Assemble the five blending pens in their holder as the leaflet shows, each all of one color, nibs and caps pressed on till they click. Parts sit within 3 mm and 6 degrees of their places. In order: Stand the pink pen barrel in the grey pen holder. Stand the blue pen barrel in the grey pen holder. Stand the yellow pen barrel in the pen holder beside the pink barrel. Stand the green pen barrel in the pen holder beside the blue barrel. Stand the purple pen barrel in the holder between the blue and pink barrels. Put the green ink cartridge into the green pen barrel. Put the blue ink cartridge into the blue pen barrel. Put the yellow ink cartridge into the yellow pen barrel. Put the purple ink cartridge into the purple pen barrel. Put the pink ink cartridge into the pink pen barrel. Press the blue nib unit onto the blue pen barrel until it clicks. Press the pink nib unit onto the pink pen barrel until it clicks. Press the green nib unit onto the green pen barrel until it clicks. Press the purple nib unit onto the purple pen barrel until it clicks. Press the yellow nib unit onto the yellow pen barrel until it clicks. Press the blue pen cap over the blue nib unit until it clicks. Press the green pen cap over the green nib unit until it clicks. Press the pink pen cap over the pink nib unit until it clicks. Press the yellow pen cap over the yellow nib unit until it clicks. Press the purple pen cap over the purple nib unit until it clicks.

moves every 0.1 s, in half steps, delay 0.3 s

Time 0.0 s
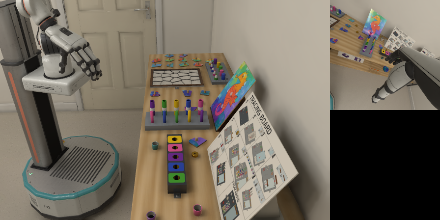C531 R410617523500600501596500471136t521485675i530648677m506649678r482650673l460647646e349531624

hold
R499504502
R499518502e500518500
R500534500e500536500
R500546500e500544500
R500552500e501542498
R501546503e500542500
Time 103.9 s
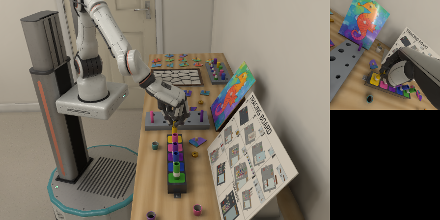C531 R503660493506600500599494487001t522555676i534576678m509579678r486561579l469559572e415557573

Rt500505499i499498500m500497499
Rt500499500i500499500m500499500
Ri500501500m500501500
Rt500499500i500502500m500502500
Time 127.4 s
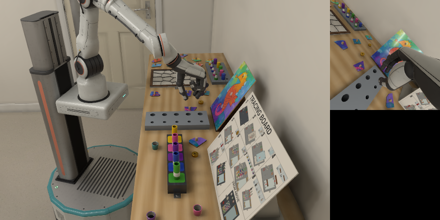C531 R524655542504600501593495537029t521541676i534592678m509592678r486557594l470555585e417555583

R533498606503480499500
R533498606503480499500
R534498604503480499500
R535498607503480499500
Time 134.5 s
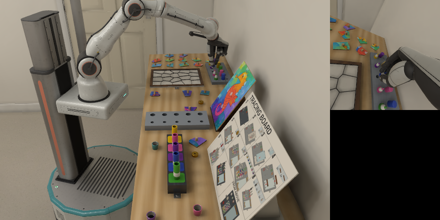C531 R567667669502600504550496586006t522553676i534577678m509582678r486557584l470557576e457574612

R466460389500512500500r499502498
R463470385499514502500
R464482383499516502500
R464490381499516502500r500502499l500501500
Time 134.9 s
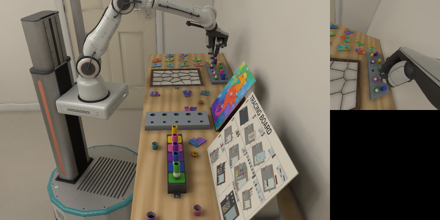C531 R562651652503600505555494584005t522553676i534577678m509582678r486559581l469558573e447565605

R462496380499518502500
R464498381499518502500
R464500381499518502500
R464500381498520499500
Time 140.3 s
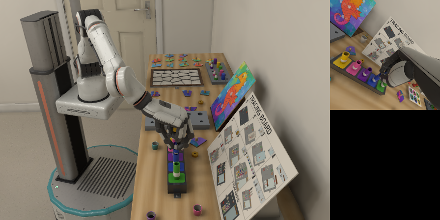C531 R503656452511599494599489501005t521553676i534577678m508581678r486561579l468560572e423574543

R496526502
R496526502t501507498i499496498m500493497
Rm500495498
Rt501504499i499497499m501496499r500499502l501499501
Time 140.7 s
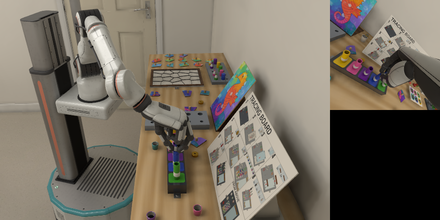C531 R503658452511599493599489501004t521554676i534577678m508582678r486561579l468560572e423575543

Rr500499503l501499503
hold
R499526502r500499503l501499503
R499530502
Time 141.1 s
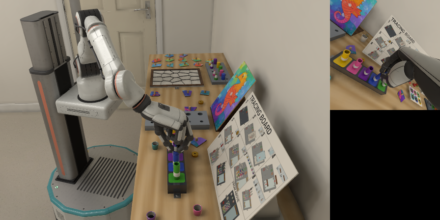C531 R503659452512599493599488501004t521554675i534577678m508582678r486561580l469559573e423574543

R498534503
R496536502
R496534502
hold
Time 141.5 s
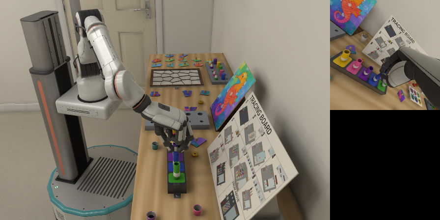C531 R503659452512599493599488501004t520554675i533577678m509583678r486559583l469558576e423575543

hold
R501518503t501502500i500499500m500498499
R503502502t501500500i500499500m500499500
R503500502t500499500i500501500m500501500
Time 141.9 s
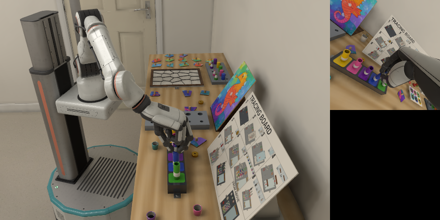C531 R503659452512599493599488501004t520554675i533577678m509583678r486559584l469558576e423575543

Rt500498500i500502500m500502500
Rt500497500i500503500m500503500
Rt500497500i500503500m500503500
Rt501489501i501513500m500509500r500499503l500499502
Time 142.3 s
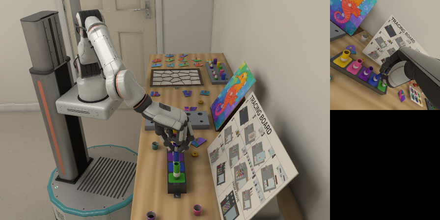C531 R503659452511599493599489501006t520553675i534578678m509583679r486559584l469558576e423575543

R499498502i500516500m500509499l501498504
R499484502t501493501i500511500m500505499l501498504
R499468506i499502500m500500499r500500503l501498504
R505454522m500498500r500500503l500500503
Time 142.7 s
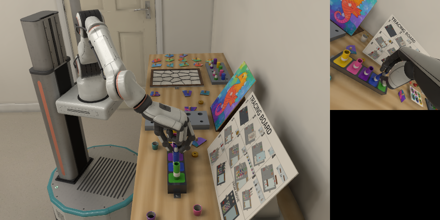C531 R503659452511599494599489501021t520546676i534586678m509590678r486559586l469557578e423575543

R513450543r500500503
R523464580500496500500r500500503l501500502
R532484612500494500500r500500503l501500502
R538496628500490500500
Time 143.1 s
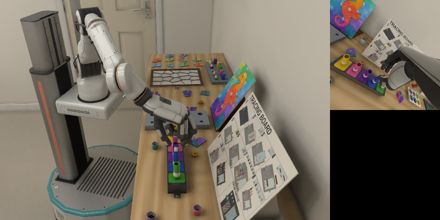C531 R504652455511599494599489501029t521541677i533592678m509592678r486558590l469555582e423573545

R539496630502484501500r500499502
R539498630502480501500
R539498630503478502500
R539498633503476502500
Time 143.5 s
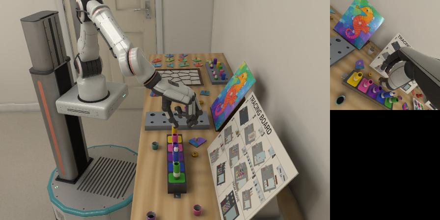C531 R511649479511599494599489507029t521541677i533592678m509592678r486558593l470555585e421563559

R541498631503476502500
R541498631503474502500
R538498628503472502500
R539498630504472500500
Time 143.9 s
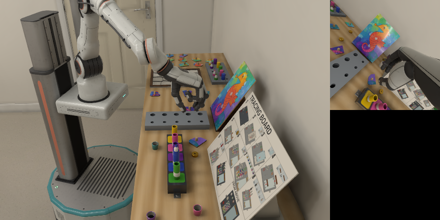C531 R520649507511599496597491523029t521541677i533592678m509592678r486557594l470555585e420558572

R541498631504472500500
R541498631503470502500
R539498630503470502500
R542498630503470502500
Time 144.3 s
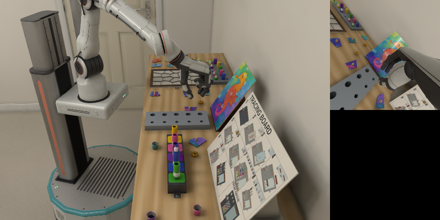C531 R529649535510600499591492541029t521541677i533592678m509592678r486557594l470555585e420556580

R542498630503470502500
R542500630503470502500
R541498631503470502500
R541496631503470502500
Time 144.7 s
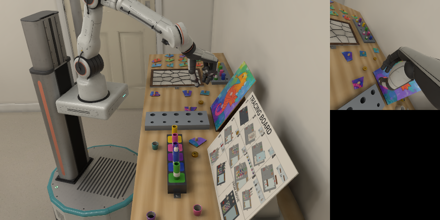C531 R538649563507600501579494560029t521541677i533592678m509592678r486557594l470555585e423556585

R541498631504472500500
R541498631503474499500
R541498631503474499500
R542500632502476501500
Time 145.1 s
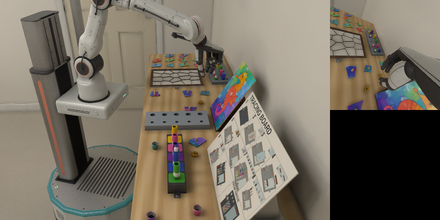C531 R546649591504600503564495576029t521541677i533592678m509592678r486557594l470555585e430557588

R541506631502478501500
R541512631503480499500
R540520629503484499500
R536534619503488499500
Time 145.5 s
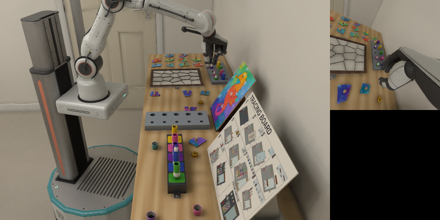C531 R555649620502600503549497587029t521541677i533592678m509592678r486557594l470555585e441562594

R534550608504490498500
R526560580
R517564553
R508550524
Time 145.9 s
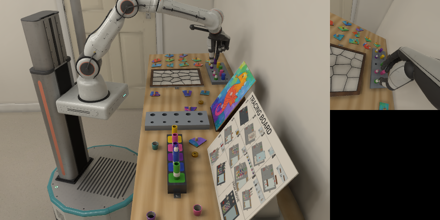C531 R563655647500600503539497592029t521542677i533592678m509592678r486557594l470555585e453570602

R503532507
R501514498
R501506498
hold
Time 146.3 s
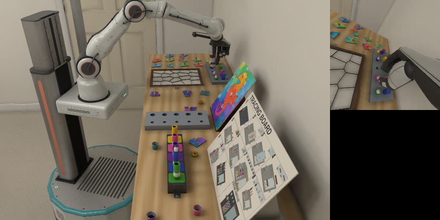C531 R567667657500600504538496593029t521542677i533592678m509592678r486557594l470555585e460576607

hold
hold
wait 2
R498498496
R496500495
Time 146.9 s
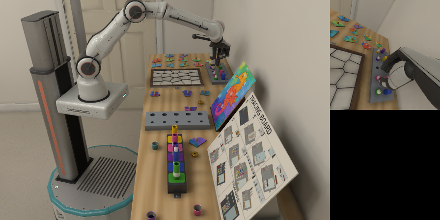C531 R567669657501600505538495592029t521542677i533592678m509592678r486557594l470555585e461577607

R496498495
hold
hold
hold
R499508497
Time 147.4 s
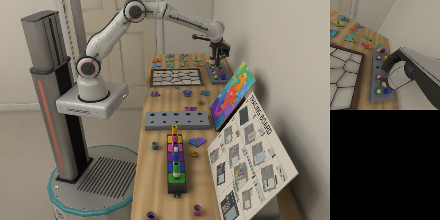C531 R567669656501600505538495592029t521542677i533592678m509592678r486557594l470555585e460577607

R502520497
R502532497
R499534497
R497530498500500500500
R498520499
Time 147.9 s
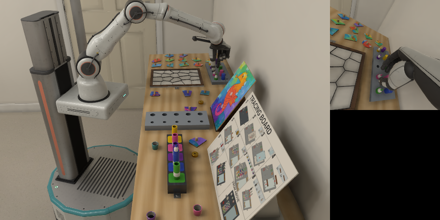C531 R567671656501600504538495592029t521542677i533592678m509592678r486557594l470555585e461577607

R498514499
R498508499
hold
R498498499
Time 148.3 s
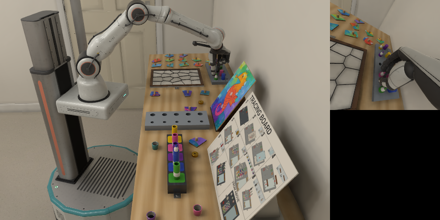C531 R568678656501600504538496593029t521542677i533592678m509592678r486557594l470555585e463579607

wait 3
Rt500505500i500497500m500495500
R497498501
Rt500505500i500497500m500495500
Rt500504500i500497500m500495500
Rt500504500i500497500m500495500
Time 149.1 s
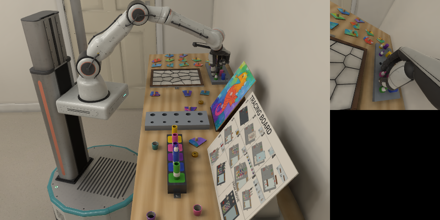C531 R568680656501600504538496592027t521542677i533591678m509591678r486557594l470555585e464580607

Rt500504500i500496500m500495500
Rt500504500i500496500m500495500
Rt500504500i500496500m500495500
Rt500499500i500496501m500500499
